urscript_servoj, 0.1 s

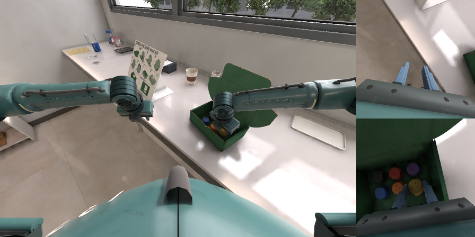R joints 97 38 -115 110 69 -84 133, 459 -215 888, 22 -33 -92, -84 -55 0, 36. L joints 90 43 -94 121 63 -85 80, 464 151 963, 43 6 -90, 2 -100 -5, 34. Torso joints 393. Base. Head 0 46. Camera 110 0 1322, 70 0 -72, 0 -100 0
servoj([1.6859, 0.6585, -2.0034, 1.9186, 1.2120, -1.4647, 2.3144]) # right
rq_move(171) # right
servoj([1.5744, 0.7553, -1.6336, 2.1051, 1.0939, -1.4843, 1.3940]) # left
rq_move(176) # left
set_torso([0.393])
set_base([0.000, 0.000, 0.0000])
set_head([0.0008, 0.7999])

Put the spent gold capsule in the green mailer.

servoj([1.6244, 0.6450, -2.0222, 1.8893, 1.1531, -1.4244, 2.3337]) # right
rq_move(191) # right
servoj([1.5753, 0.7555, -1.6328, 2.1050, 1.0954, -1.4848, 1.3930]) # left
set_base([0.000, 0.000, -0.0002])
